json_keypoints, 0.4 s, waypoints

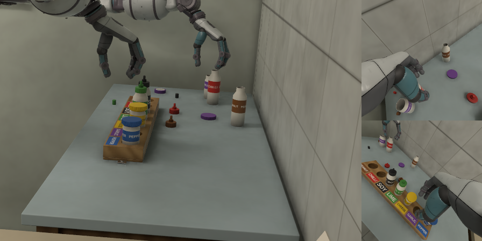R 578 71 217, 0 0 -100, 90 44 0, 46, tips 21 24 153, 34 91 155, 9 91 155. L 768 591 168, -4 -19 -98, -99 11 2, 57, tips 21 -19 153, 34 -97 154, 9 -97 154. Base. Camera 1040 -1432 554, -17 94 -29, 98 20 7
{"right": {"points": [577.6, 70.2, 337.3, 548.4, 56.0, 217.1, 607.7, 85.2, 217.4], "thumb": [21.2, 24.5, 153.1], "index": [33.6, 90.9, 154.5], "middle": [8.9, 91.1, 154.5]}, "left": {"points": [772.4, 614.5, 286.1, 729.5, 595.8, 169.0, 806.3, 587.2, 167.7], "thumb": [21.3, -19.2, 153.4], "index": [33.7, -97.2, 154.1], "middle": [8.7, -96.5, 154.4]}, "base": [0.0, 0.0, 0.000]}

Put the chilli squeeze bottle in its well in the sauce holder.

{"right": {"points": [578.0, 70.2, 337.3, 548.5, 56.1, 217.2, 607.8, 84.8, 217.4], "thumb": [21.4, 24.4, 153.1], "index": [33.6, 90.4, 154.6], "middle": [8.9, 91.1, 154.6]}, "left": {"points": [793.9, 633.0, 286.3, 753.7, 635.2, 166.9, 830.5, 630.4, 165.8], "thumb": [21.6, -19.3, 153.6], "index": [33.7, -97.0, 154.1], "middle": [8.7, -96.8, 153.5]}, "base": [0.2, -0.5, 0.000]}
